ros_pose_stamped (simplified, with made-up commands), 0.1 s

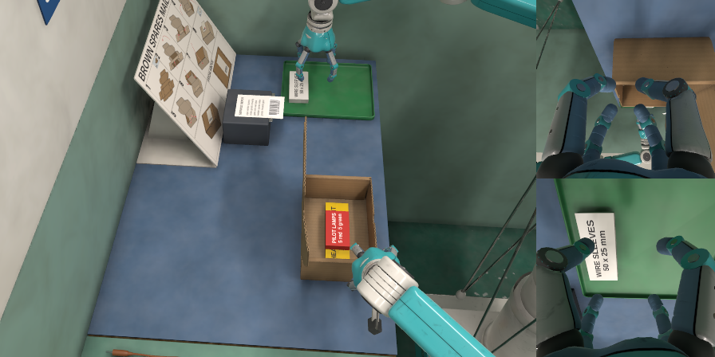R 606 -436 859, 1 1 -100, -73 68 0, 88, tips 0 -51 123, 51 0 123, 0 50 123, -50 0 123. L 493 153 884, -1 -64 -77, 71 53 -46, 34, tips 0 24 123, 24 0 123, 0 -23 123, -23 0 123. Base. Camera 641 736 1821, 5 -64 -77, -100 -7 0
right_pose: {position: {x: 0.6063, y: -0.4363, z: 0.8592}, orientation: {x: -0.398, y: 0.917, z: 0.001, w: 0.004}}
right_gripper: {position: 0.0878}
right_thumb: {thumb_x: 0.0000, thumb_y: -0.0507, thumb_z: 0.1228}
right_index: {index_x: 0.0507, index_y: 0.0000, index_z: 0.1230}
right_middle: {middle_x: 0.0000, middle_y: 0.0505, middle_z: 0.1231}
right_ring: {ring_x: -0.0504, ring_y: 0.0000, ring_z: 0.1231}
left_pose: {position: {x: 0.4931, y: 0.1533, z: 0.8844}, orientation: {x: 0.363, y: 0.866, z: -0.318, w: 0.127}}
left_gripper: {position: 0.0335}
left_thumb: {thumb_x: 0.0000, thumb_y: 0.0238, thumb_z: 0.1232}
left_index: {index_x: 0.0237, index_y: 0.0000, index_z: 0.1233}
left_middle: {middle_x: 0.0000, middle_y: -0.0231, middle_z: 0.1232}
left_ring: {ring_x: -0.0233, ring_y: 0.0000, ring_z: 0.1231}
base: {forward: 0.0000, left: 0.0000, turn_left: 0.000}

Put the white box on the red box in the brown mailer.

right_pose: {position: {x: 0.6062, y: -0.4364, z: 0.8602}, orientation: {x: -0.398, y: 0.917, z: 0.001, w: 0.005}}
right_gripper: {position: 0.0882}
right_thumb: {thumb_x: 0.0000, thumb_y: -0.0509, thumb_z: 0.1227}
right_index: {index_x: 0.0510, index_y: 0.0000, index_z: 0.1230}
right_middle: {middle_x: 0.0000, middle_y: 0.0509, middle_z: 0.1230}
right_ring: {ring_x: -0.0507, ring_y: 0.0000, ring_z: 0.1231}
left_pose: {position: {x: 0.4923, y: 0.1533, z: 0.8848}, orientation: {x: 0.363, y: 0.867, z: -0.318, w: 0.127}}
left_thumb: {thumb_x: 0.0000, thumb_y: 0.0239, thumb_z: 0.1232}
left_index: {index_x: 0.0240, index_y: 0.0000, index_z: 0.1234}
left_middle: {middle_x: 0.0000, middle_y: -0.0235, middle_z: 0.1233}
left_ring: {ring_x: -0.0236, ring_y: 0.0000, ring_z: 0.1232}
base: {forward: 0.0101, left: 0.0000, turn_left: 0.000}
